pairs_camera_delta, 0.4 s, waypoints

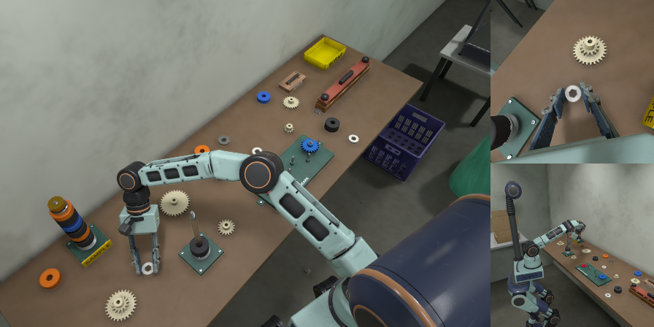R -287 296 1074, 3 94 35, -100 5 -5, 36. Base. Camera 1071, 1 -59 -80

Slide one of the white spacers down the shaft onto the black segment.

position x=+29 y=-99 z=-118 rotation rx=-0.2 ry=+10.0 rz=+13.3 grip=-11 | base forward=+0 left=+0 turn_left=+0.0
